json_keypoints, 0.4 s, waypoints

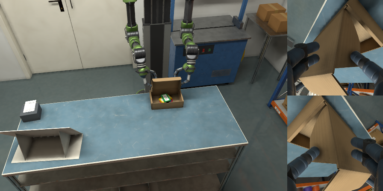R 492 -100 981, 1 53 -85, -80 51 31, 52, tips 0 -35 146, 12 34 147, -12 34 147. L 491 100 982, 2 -53 -85, 80 52 -31, 52, tips 0 35 145, 12 -34 146, -12 -34 146. Base. Camera 1755 -231 2055, -72 4 -69, 8 100 -3
{"right": {"points": [491.0, -163.0, 1083.4, 521.2, -118.2, 970.4, 463.3, -81.4, 992.5], "thumb": [0.0, -35.0, 145.5], "index": [11.5, 33.9, 146.5], "middle": [-11.5, 34.5, 146.8]}, "left": {"points": [489.3, 163.4, 1083.5, 519.7, 118.5, 970.6, 462.6, 81.3, 992.8], "thumb": [0.0, 35.0, 145.5], "index": [11.5, -33.8, 146.5], "middle": [-11.5, -33.7, 146.2]}, "base": [0.0, 0.0, 0.000]}

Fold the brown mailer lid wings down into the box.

{"right": {"points": [525.3, -170.7, 1066.0, 539.6, -117.7, 953.5, 488.3, -81.5, 986.5], "thumb": [0.0, -34.1, 145.9], "index": [11.5, 33.6, 146.5]}, "left": {"points": [523.3, 170.9, 1066.8, 538.0, 117.9, 954.4, 487.2, 81.0, 987.6], "thumb": [0.0, 33.8, 145.5], "index": [11.5, -34.1, 146.5], "middle": [-11.5, -34.5, 146.6]}, "base": [-0.1, -0.1, 0.000]}
